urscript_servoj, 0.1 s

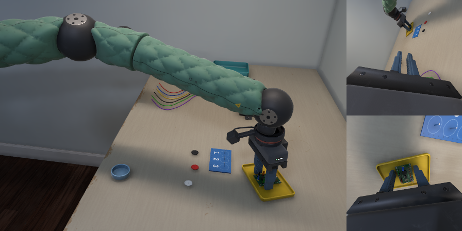R joints 94 25 108 48 -102 -74 -38, 762 -970 19, 6 -4 -100, 55 83 0, 49. L joints 68 -11 -63 58 -75 42 -120, 837 -513 162, -4 -97 -26, -36 25 -90, 14. Torso joints 545. Camera 162 -1219 569, 62 59 -52, 69 -72 1
servoj([1.6357, 0.4368, 1.8805, 0.8426, -1.7861, -1.2973, -0.6686]) # right
rq_move(142) # right
servoj([1.1912, -0.1955, -1.0972, 1.0160, -1.3080, 0.7362, -2.0903]) # left
rq_move(222) # left
set_torso([0.545])

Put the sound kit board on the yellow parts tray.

servoj([1.6369, 0.4376, 1.8789, 0.8405, -1.7866, -1.2995, -0.6672]) # right
rq_move(130) # right
